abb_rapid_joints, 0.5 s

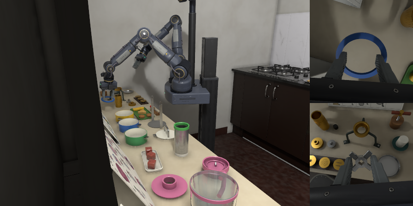R joints -20 1 -36 124 31 29 99, 431 -242 257, 53 37 -76, 57 -82 0, 33. L joints -22 53 -43 82 28 46 100, 582 220 117, 15 -11 -98, -82 -57 -6, 53. Torso joints 513. Base. Camera 209 1755 572, 3 -95 -31, -100 -2 -3
T_ROB_R: MoveAbsJ [-19.6,1.1,-36.2,124.1,30.9,28.6,98.8], vmax, fine, tool0;
T_ROB_R: g_MoveTo 32.8;
T_ROB_L: MoveAbsJ [-22.2,53.2,-43.0,82.4,28.5,45.9,100.4], vmax, fine, tool0;
T_ROB_L: g_MoveTo 52.7;
Set_torso [513.0];
Set_base [0.0,0.0,0.0];

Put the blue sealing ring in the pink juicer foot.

T_ROB_R: g_MoveTo 26.0;
T_ROB_L: MoveAbsJ [-29.0,29.8,-45.0,105.8,31.9,35.5,98.5], vmax, fine, tool0;
T_ROB_L: g_MoveTo 56.7;
